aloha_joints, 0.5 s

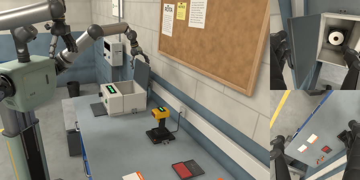R joints 159 11 -124 79 74 115 -144, 359 -17 618, 0 0 -100, 0 100 0, 126, tips 0 -75 145, 23 74 147, 0 74 147, -23 74 147. L joints 133 10 99 76 70 32 -139, 492 660 396, 21 20 -96, -68 -68 -29, 112, tips 0 65 145, 23 -63 147, 0 -64 147, -23 -63 147. Torso joints 808. Camera 1097 -806 858, -37 84 -40, 91 41 1
[2.319, 0.171, 1.726, 1.334, 1.221, 0.565, -2.431, 0.88, 0.000, 0.065, 0.145, 0.023, -0.063, 0.147, 0.000, -0.064, 0.147, -0.023, -0.063, 0.147, 2.771, 0.192, -2.168, 1.387, 1.298, 2.000, -2.516, 1.00, 0.000, -0.075, 0.145, 0.023, 0.074, 0.147, 0.000, 0.074, 0.147, -0.023, 0.074, 0.147, 0.808]

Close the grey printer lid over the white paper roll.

[2.228, 0.234, 1.773, 1.276, 1.176, 0.483, -2.424, 0.89, 0.000, 0.066, 0.145, 0.023, -0.064, 0.147, 0.000, -0.064, 0.146, -0.023, -0.063, 0.147, 2.774, 0.198, -2.168, 1.394, 1.301, 2.000, -2.513, 1.00, 0.000, -0.075, 0.145, 0.023, 0.074, 0.147, 0.000, 0.074, 0.147, -0.023, 0.074, 0.147, 0.808]
